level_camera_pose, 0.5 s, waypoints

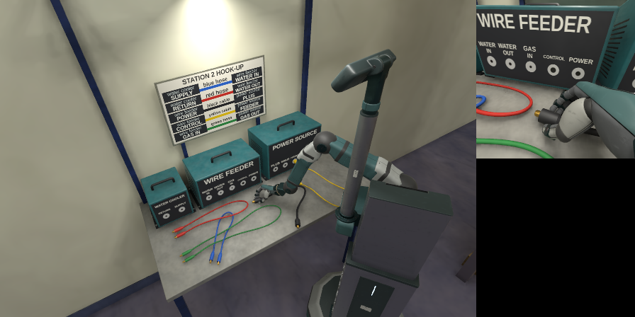R 10 1108 1073, -59 79 -16, -36 -8 93, 28, tips 16 26 124, 21 67 125, 5 69 125. Base. Camera 1977, -6 59 80, 100 10 0
R503777518441579484464492593028t500500500i500500500m500500500 B500500500

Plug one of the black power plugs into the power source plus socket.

R502777518441579484464493593025t500499500m499493501
